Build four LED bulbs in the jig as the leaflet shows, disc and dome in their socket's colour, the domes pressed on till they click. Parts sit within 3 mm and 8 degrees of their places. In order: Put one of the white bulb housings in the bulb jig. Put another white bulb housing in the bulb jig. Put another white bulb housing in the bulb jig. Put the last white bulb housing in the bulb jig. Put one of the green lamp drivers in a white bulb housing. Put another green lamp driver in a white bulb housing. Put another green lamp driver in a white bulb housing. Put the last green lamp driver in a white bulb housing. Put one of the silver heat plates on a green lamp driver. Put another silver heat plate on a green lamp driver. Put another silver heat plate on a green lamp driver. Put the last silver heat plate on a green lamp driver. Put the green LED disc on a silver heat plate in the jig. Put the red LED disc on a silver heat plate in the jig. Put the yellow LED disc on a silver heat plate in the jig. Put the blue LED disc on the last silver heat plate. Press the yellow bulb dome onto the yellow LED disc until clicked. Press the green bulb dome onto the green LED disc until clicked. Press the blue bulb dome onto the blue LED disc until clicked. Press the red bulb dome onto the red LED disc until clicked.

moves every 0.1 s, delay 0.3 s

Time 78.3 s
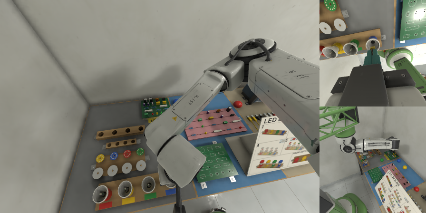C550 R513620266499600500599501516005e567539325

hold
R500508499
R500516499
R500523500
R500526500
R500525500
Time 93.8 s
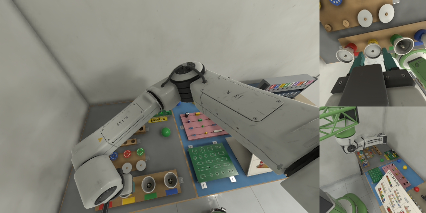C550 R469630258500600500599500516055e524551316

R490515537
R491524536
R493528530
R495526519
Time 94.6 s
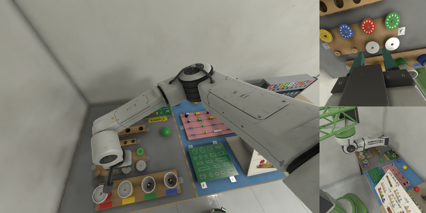C550 R464641279500600500599500516055e531553318

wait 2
R500504500
R500509500501499500500
R500512499
R500512500500500500500
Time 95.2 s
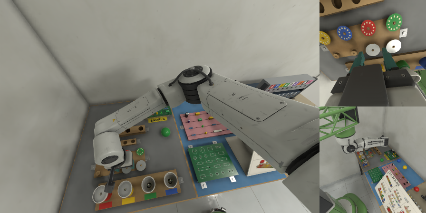C550 R464643280500600500599500516055e531555318

R500507500
hold
hold
R500500500500500500489
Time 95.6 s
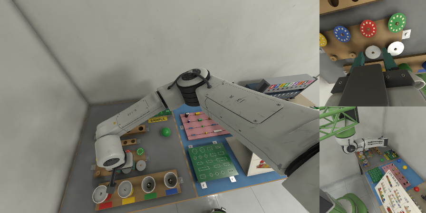C550 R463648280500600501599500516055e530557317

R500500500
hold
hold
hold
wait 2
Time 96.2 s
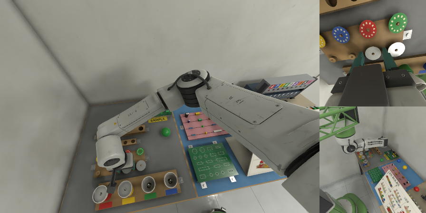C550 R463648280500600500599500516053e530557317

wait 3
R500492500
R501483499
R504474497e506488506
R509470495
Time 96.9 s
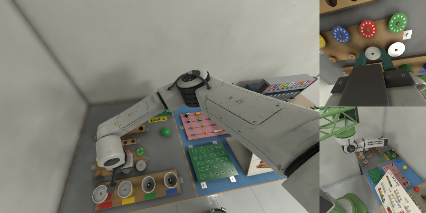C550 R463648280500600500599500516046e530557317

R518470489
R527473482
R534478479
R537484477
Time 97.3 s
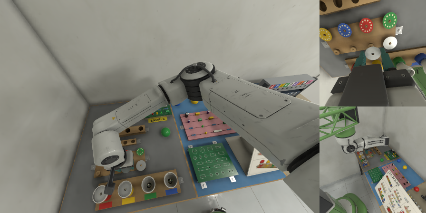C550 R466637278500600500599500516046e532552319

R537489477e516499504
R535493477
R528498482
R519501488
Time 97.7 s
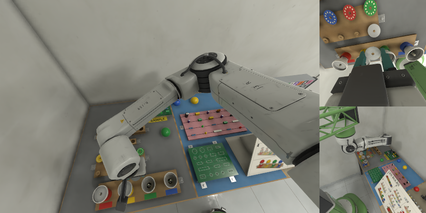C550 R480629269500600500599500516046e538547322

R509502494
hold
hold
hold
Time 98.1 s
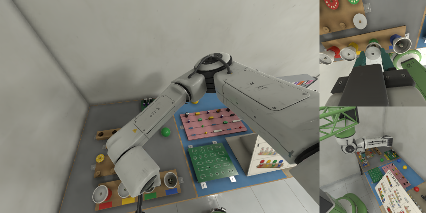C550 R491628262500600500599500516046e543548323

hold
R500503499
R501507499
R501509499
R500508500
hold
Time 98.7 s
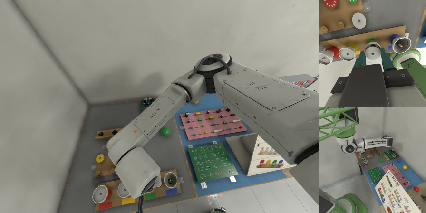C550 R491628262500600500599500516046e543548323

R500501500
hold
hold
R500500500500500500509
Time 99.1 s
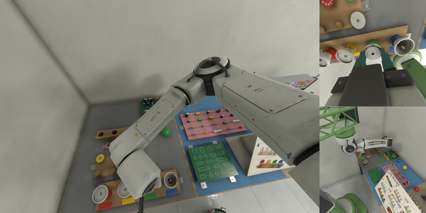C550 R491632262500600500599500516046e542550322

hold
hold
hold
hold
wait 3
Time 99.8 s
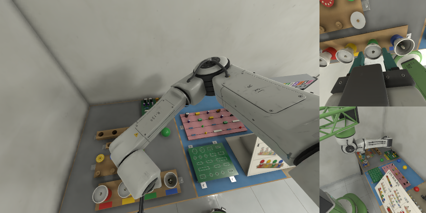C550 R491632262500600500599500516055e542550322

R500494500
R499488502
R495488511
R489492521
R483502531e509497502
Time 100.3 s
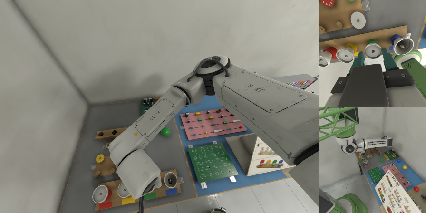C550 R491630262500600500599500516055e542550322

R480513536e508502501
R481524534
R485530528
R491529517
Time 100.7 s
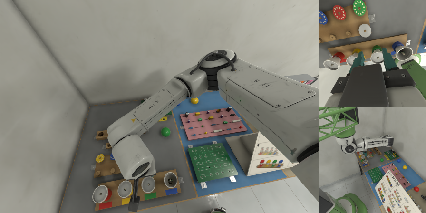C550 R485629272500600500599500516055e545546324

R496523507
R498512502
R500504500
hold
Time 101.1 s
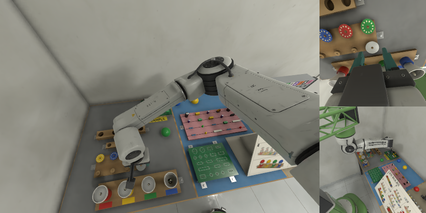C550 R480641282500600500599500516055e545550323

hold
hold
R500505500
R500510500
R500512500
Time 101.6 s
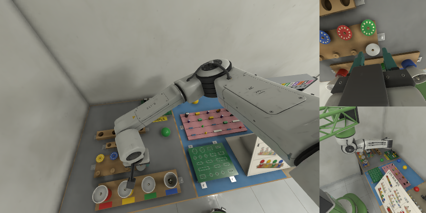C550 R480643282500600500599500516055e545552322

R500511500
R500507499
hold
hold
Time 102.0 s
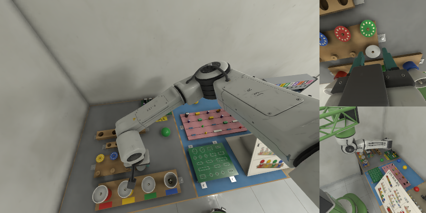C550 R480646282500600500599500516055e544554321

R501500500500500500489
hold
hold
hold
hold
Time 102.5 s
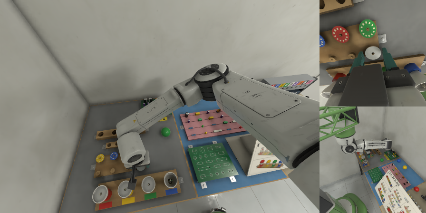C550 R480648282500600500599500516055e544555321

hold
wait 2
R500492500
R500483500
R504472498e507486505
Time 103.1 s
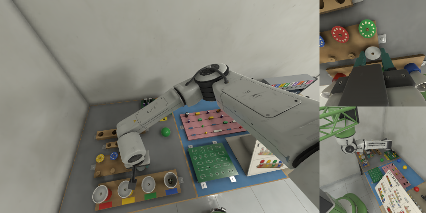C550 R480648282500600500599500516046e544555321

R510466495
R521465490
R532470484
R540477480
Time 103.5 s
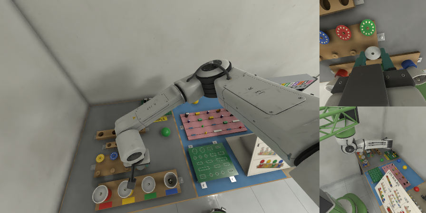C550 R481642282500600500599500516046e546552322

R543485478
R545492478e528499501
R544496478
R534501482
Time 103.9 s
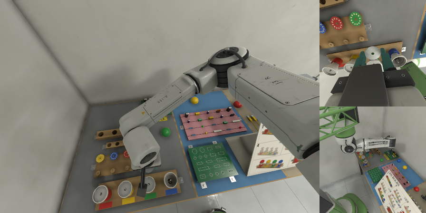C550 R493629276500600500599500516046e554544325

R523504488
R512503494
hold
hold
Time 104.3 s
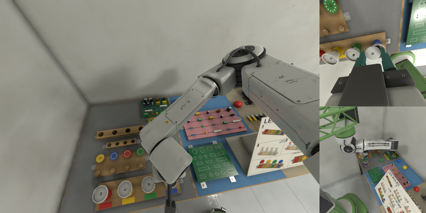C550 R510627267500600500599500516046e564544325

hold
hold
R500504500
R500508499
R500509499
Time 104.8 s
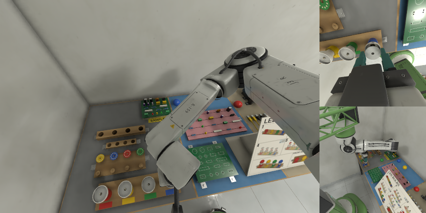C550 R513628266500600500599500516046e565544325

R500508500
hold
hold
hold
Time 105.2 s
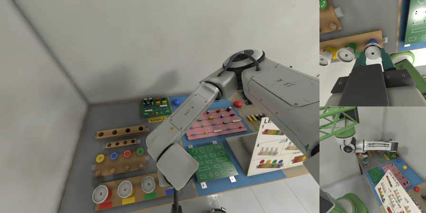C550 R513631265500600500599500516046e565546324

R500500500500500500509
hold
hold
hold
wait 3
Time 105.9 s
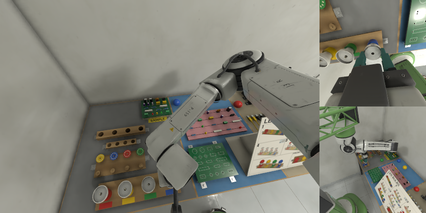C550 R513632266500600500599500516047e565547324

hold
R500494500
R499488501
R491488508
R481491517500500500493e498492502
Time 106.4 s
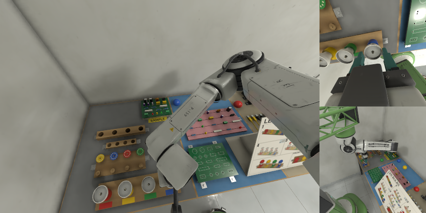C550 R513632265500600500599500516055e565547324

R472497526e495493502
R466503531
R463508533
R463510533500500501500
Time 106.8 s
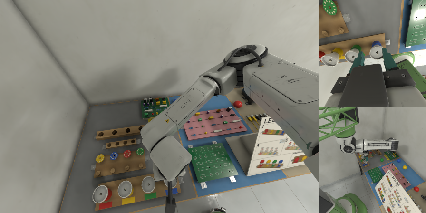C550 R508627270500600500599500516055e564543325

R464512533
R465514532
R467518530e482513497
R470521528e484516496
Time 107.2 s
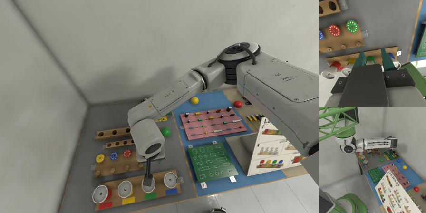C550 R492631284500600500599500516048e559542325

R479522520
R488519510
R496511504
R499503501
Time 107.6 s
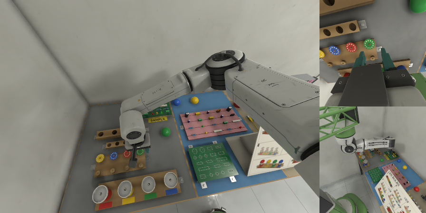C550 R480638296500600499599500516048e551546324

R500500500
hold
hold
R500505500
R500510500
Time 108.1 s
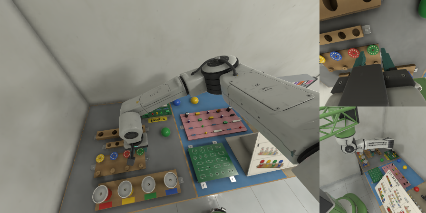C550 R477643299500600500599500516048e548550323

R500512500
R501511500
R500507500
R500502500
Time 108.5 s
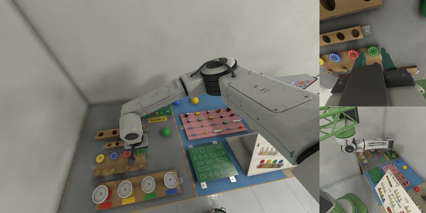C550 R477646299500600500599500516048e548551323

hold
R500499500500500500488
hold
hold
hold
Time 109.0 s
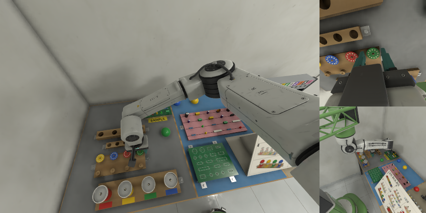C550 R477648299500600500599500516048e548553322

hold
hold
hold
hold
R500492500
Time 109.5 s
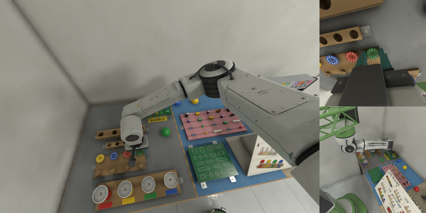C550 R477648299500600500599500516038e548553322

R501483499
R503473494
R506467486
R510467474
R514473463e501489502
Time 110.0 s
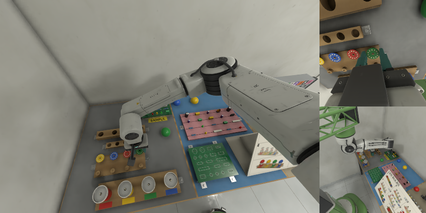C550 R477644298499600500599501516038e548551323

R517480456e498497500
R518485454
R518490453
R517493454
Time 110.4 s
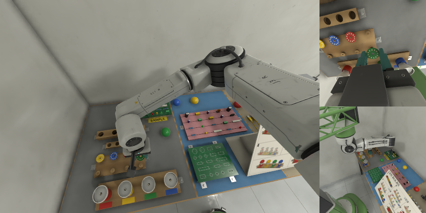C550 R482631286499600500599501516038e549544325

R514499463
R510502475
R505503487
R502501495
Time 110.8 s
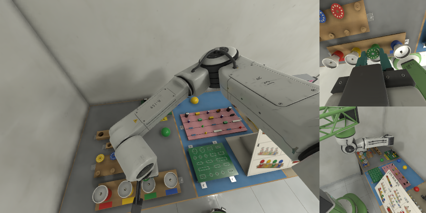C550 R489627267499600500599501516038e545544324

hold
hold
hold
R500503500
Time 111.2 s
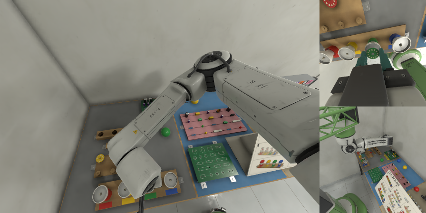C550 R491628262500600500599500516038e542546323

R500507500
R500509500
R500508500
hold
R500501500
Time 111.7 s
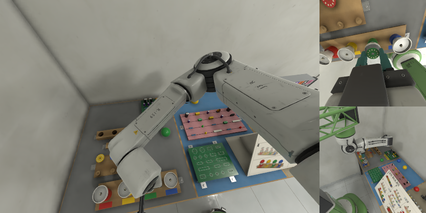C550 R491630262500600500599500516038e542547323

R500500500
hold
R500500500500500499509
hold
R500500500500500500500
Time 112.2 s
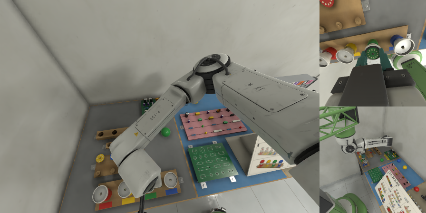C550 R491632262500600500599500516038e542548323

hold
hold
hold
hold
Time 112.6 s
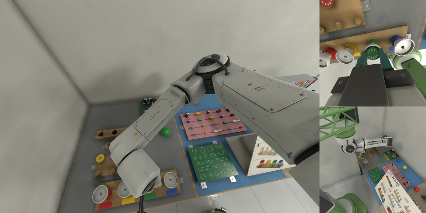C550 R491632262500600500599500516043e542548323

hold
R500494500
R498488502
R490488511e502493502
R480492523
R470500533
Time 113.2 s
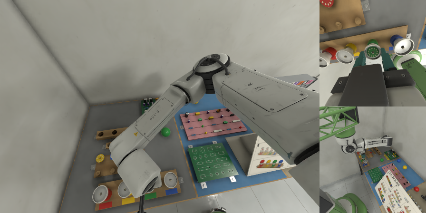C550 R491631262500600500599500516047e542548323

R464506539
R463512541
R464515541
R465519539e487513494
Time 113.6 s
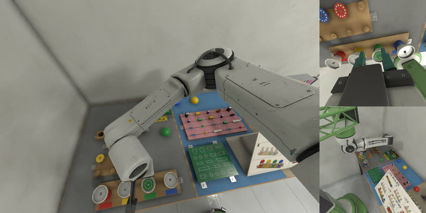C550 R483628271500600500599500516047e542544323

R467522536
R477524526
R486522515
R494514506
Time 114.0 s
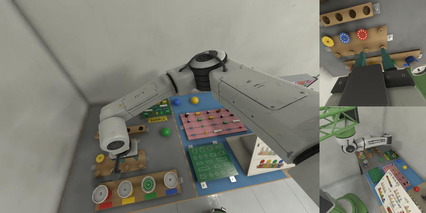C550 R468634288501600499599499516047e537547322

hold
hold
hold
hold
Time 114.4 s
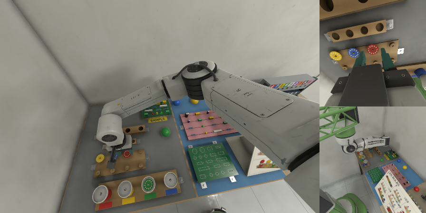C550 R461643296501600499599499516047e533552319

R501504500
R500510500
R500513500
R500511500
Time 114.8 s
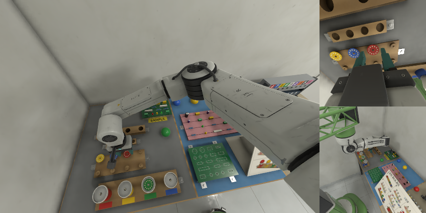C550 R461643296500600500599500516047e533552319

R501507500
R500502499
hold
R500499500501500500489
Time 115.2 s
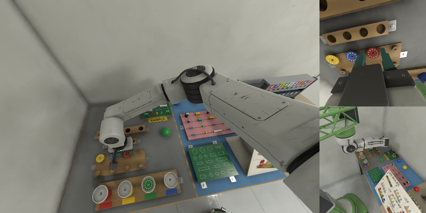C550 R461648296500600500599500516047e533555319

hold
R500500500500500500500
hold
hold
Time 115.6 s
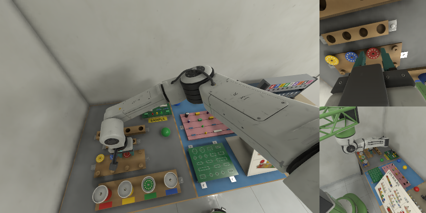C550 R461648296500600501599500516047e532555318

R500499499
hold
R500499500500500500497
hold
hold
